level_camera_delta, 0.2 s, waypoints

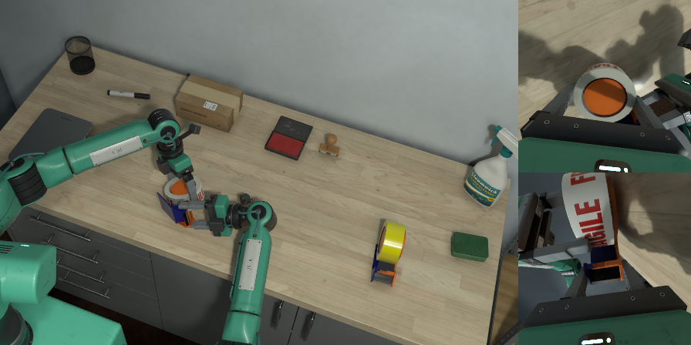R -106 1403 849, -96 24 14, 19 94 -29, 57. L -122 1411 944, 22 94 -27, 57 -35 -74, 103. Camera 1475, 5 81 58, 100 -6 0

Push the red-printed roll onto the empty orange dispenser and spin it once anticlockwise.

R500497501501499500490 L503520494500501501490
